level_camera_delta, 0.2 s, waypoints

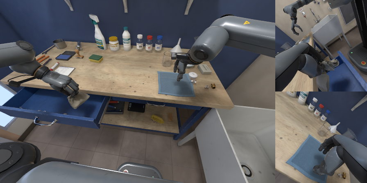R 208 333 406, 1 100 0, 13 0 99, 50, tips 17 13 124, 26 79 125, 6 80 125, -16 80 121. L -346 410 331, 17 98 -4, -98 17 10, 1, tips 18 -42 121, 25 -59 124, 6 -59 123, -13 -55 121. Camera 626, 0 76 65, 100 0 0

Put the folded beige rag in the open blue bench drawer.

R500500500500500500501t500500500i500500500m500500500r500500500 L507523505500499500499t501494498i500505498m500501499r500500500
